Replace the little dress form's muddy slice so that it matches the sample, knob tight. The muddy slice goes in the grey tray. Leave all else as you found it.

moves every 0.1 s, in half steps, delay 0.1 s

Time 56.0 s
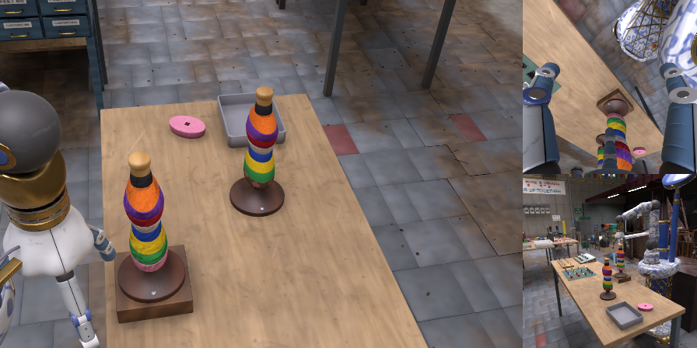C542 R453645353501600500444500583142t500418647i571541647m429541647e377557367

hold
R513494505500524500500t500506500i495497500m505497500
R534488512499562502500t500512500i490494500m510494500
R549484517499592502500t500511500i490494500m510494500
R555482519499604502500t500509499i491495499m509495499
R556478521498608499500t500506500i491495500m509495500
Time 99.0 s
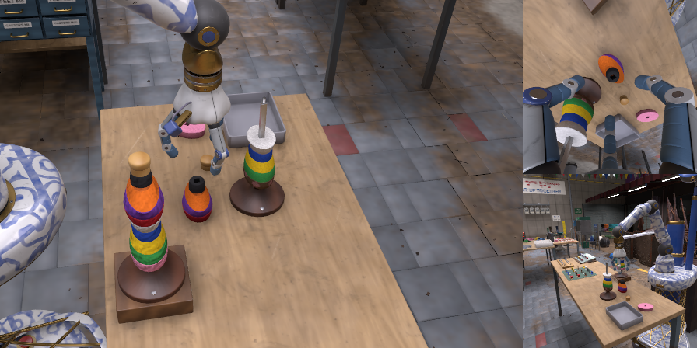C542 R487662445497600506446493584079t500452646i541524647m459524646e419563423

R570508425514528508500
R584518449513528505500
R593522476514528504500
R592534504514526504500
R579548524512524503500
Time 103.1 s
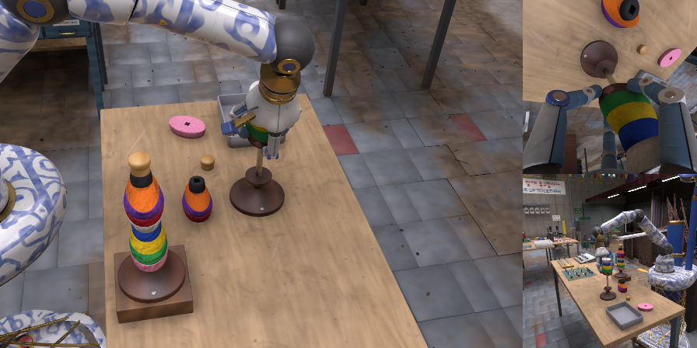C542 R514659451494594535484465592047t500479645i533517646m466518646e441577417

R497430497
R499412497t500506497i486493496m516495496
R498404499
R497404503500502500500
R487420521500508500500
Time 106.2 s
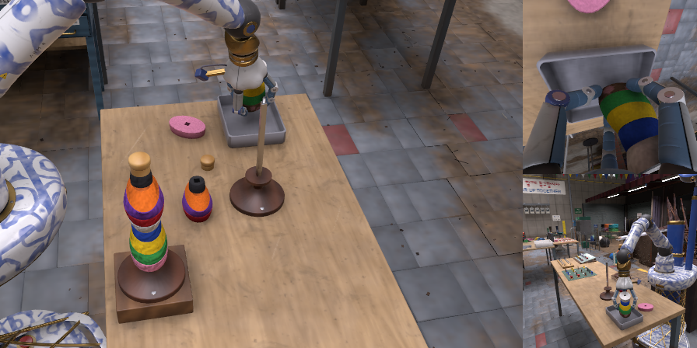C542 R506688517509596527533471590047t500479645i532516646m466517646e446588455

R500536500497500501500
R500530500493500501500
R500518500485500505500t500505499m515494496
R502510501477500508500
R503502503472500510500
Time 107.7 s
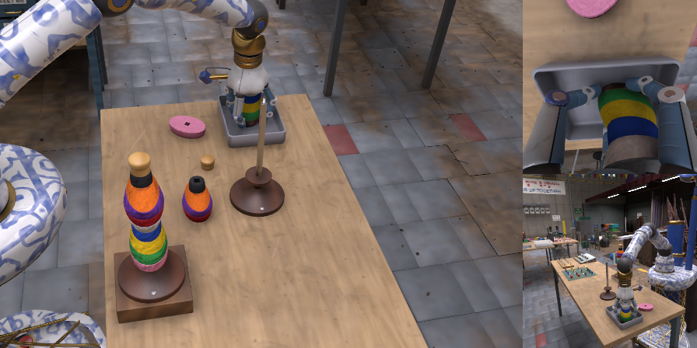C542 R505696517501600504536495593049t500478646i533514646m465517646e448600467

Rt500497500i502502500m498501500
Rt500492500i504504500m496503500
Rt500482501i509508501m491507501
Rt500479501i511509501m489509501
Ri507507500m493506500
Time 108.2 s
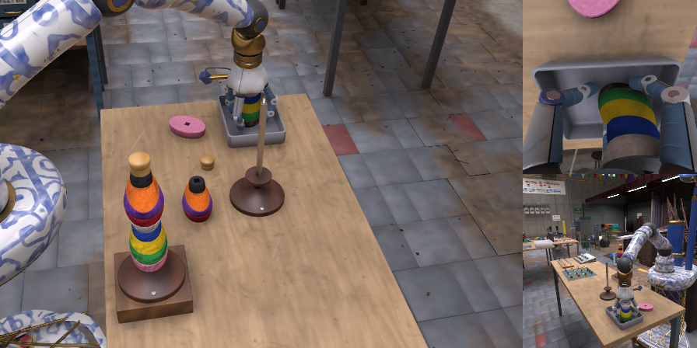C542 R505696517501600504534495594063t500468646i538519646m460520646e448600467

Rt500492500i502503500m498503500
R500492500i499500500m501500500
R500474500i497499500m503499500
R500452500t500499500m504498500
R500430500
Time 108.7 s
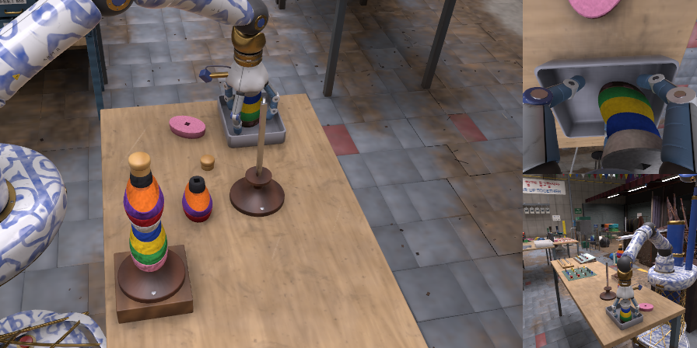C542 R505694517501600504534495594083t500453647i543525647m455526647e447599467

R500418500
R500410500
R500414500499506502500
R498424499499518502500
R494442498497528501500
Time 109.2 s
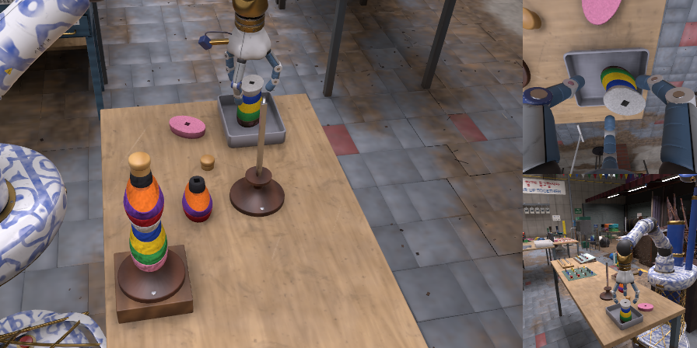C542 R505673517501600505536495593080t500452647i542524647m458524647e443591465

R486466498498534499500
R479488498498536499500
R471504497499538502500
R469510496499538502500
R469512496499536502500
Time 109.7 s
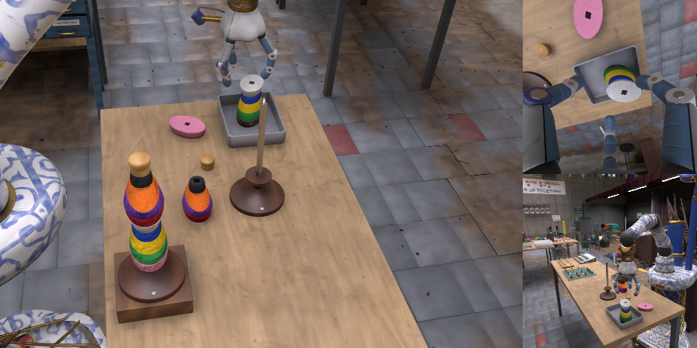C542 R501666517502600503562496579080t500452647i542524647m458524647e438586465

R468514498497536501500
R467516497497538501500
R466518499500538500500
R467518497500536500500
R465518496499536502500
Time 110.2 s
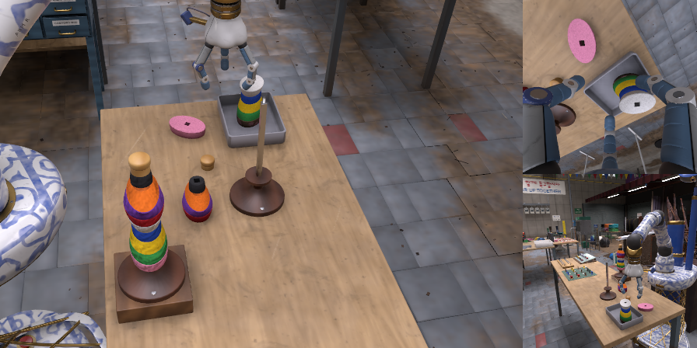C542 R493670516502600502585497553080t500452647i542524647m458524647e432582465

R465520496499538502500
R467520497499538502500
R465520496499536502500
R465522496499536502500
R465522496500536500500
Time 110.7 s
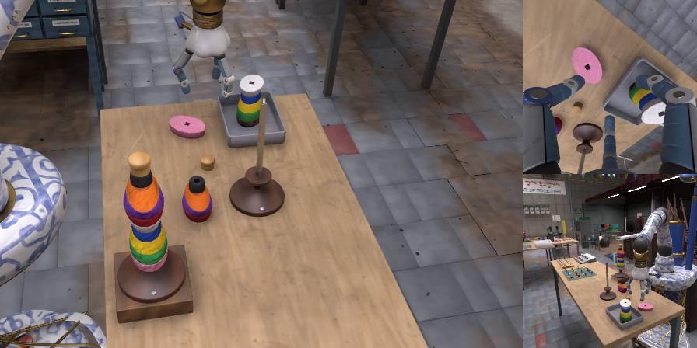C542 R484675515501600501598499522080t500452647i542524647m458524647e427578466

R465522496499538502500
R465522496499538502500
R465522496499536502500
R465522496500536500500
R467522497500536500500
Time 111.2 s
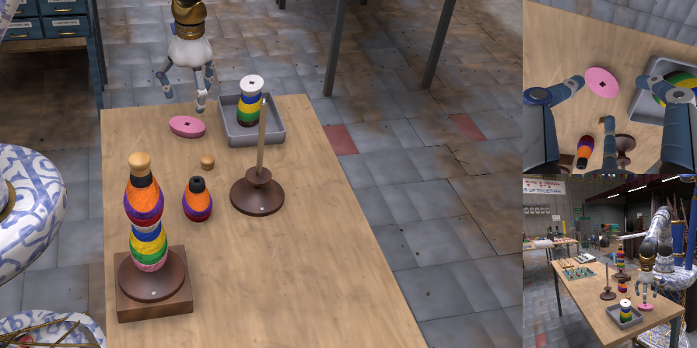C542 R474681514500600501599500488080t500452647i542524647m458524647e422576468

R467522497499536502500
R471518497499530502500
hold
R496502498500504500500
hold
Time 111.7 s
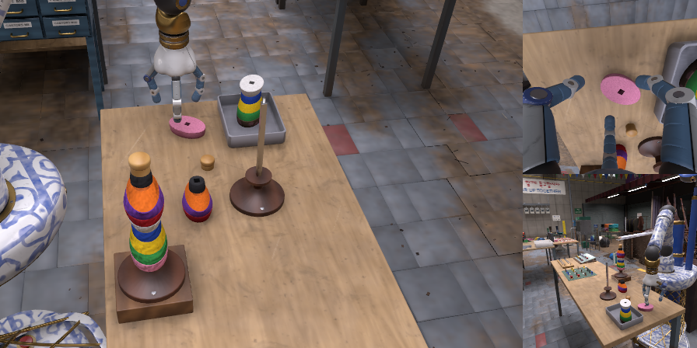C542 R467686513500600500593500462080t500452647i542524647m458524647e418575470

hold
R498510499
R496524498
R496538498
R498544499t500503500i498499500m502499500
R500538500t500508500i493496500m507496500
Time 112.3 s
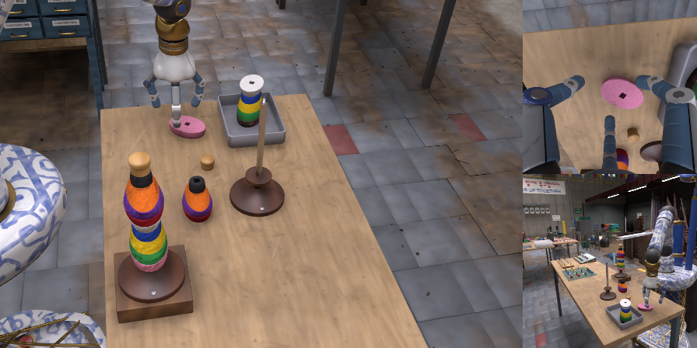C542 R467692513500600500593500462080t500452647i542524647m458524647e420578472

R500528500t500512500i490494500m510494500
R500514500t500512500i490494500m510494500
Rt500513500i490494500m500500499
Rt500513500i500501500m498502500
Rt500513500
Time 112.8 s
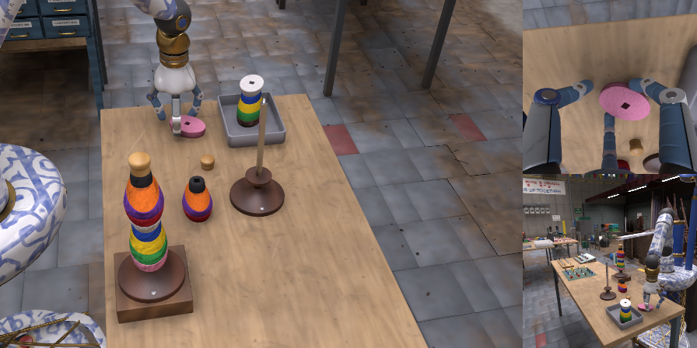C542 R467697513500600500593500462058t500467647i534519647m465519647e421580473

Rt500513500m500501500
R500500500t500501499i496498499m503499499
Rt500501498i491495498m507496499
Rt500505496i484491496m514492497
R499502497t500508497i485492496m515492497
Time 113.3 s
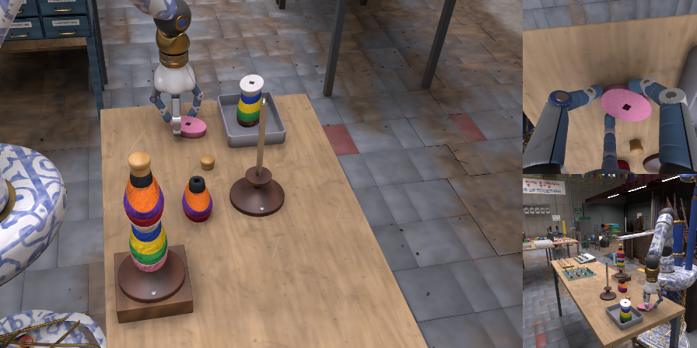C542 R467697513500600501593500462050t500479646i532518646m464520646e421580473

R499504497498498499500
hold
R501502498
hold
Ri486495497
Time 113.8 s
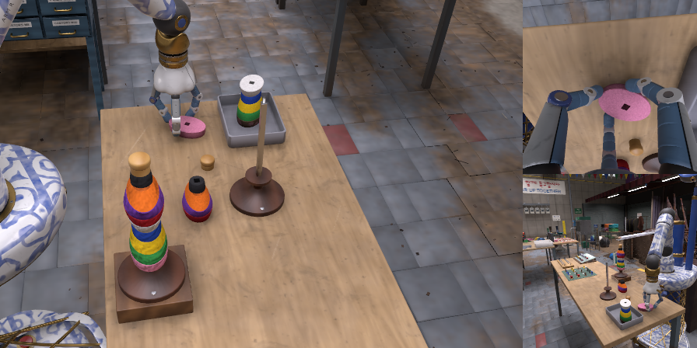C542 R467697513500600500593500463046t500481645i531515646m465518646e421580474

R500500500
R500484500500498500500
R501464498500492500500
R501438498500480500500
R501422498500470500500
R506420490500466500500i485496496
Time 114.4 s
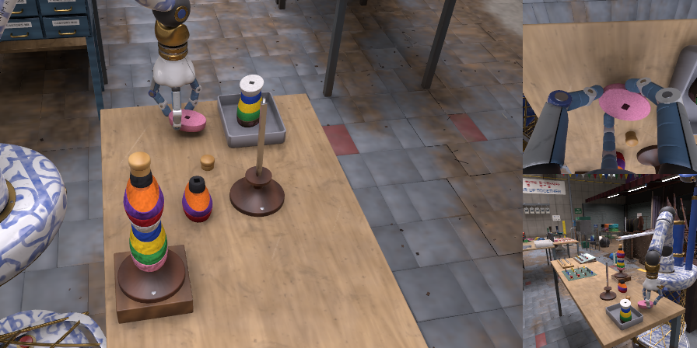C542 R467690513500600500595500470046t500481645i531515647m465518646e419577471

R515430480499464502500
R522440473499462502500
R527446466499462502500
R530450460500464500500
R530454460500464500500
